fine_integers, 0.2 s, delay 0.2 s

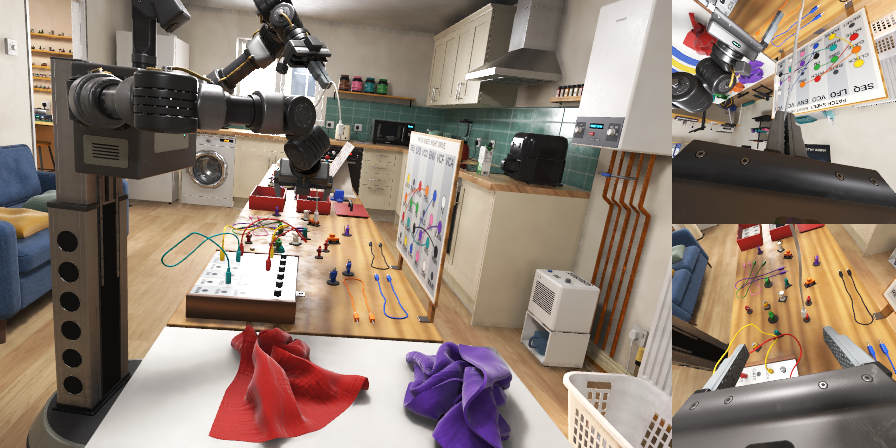R 538 -155 1017, -14 78 -61, 98 17 0, 104. L 563 -94 1287, 60 -41 -68, 65 75 12, 3. Base. Camera 716 -1257 1215, -8 97 -23, 99 10 10
53809,-15518,101696,-15056,-17930,-7329,10405,56344,-9446,128735,8769,21640,-2194,267,0,0,0

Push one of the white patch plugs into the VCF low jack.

53835,-15549,101683,-15059,-17931,-7334,10405,54281,-10738,132462,6729,22700,-2423,0,-1,-1,0
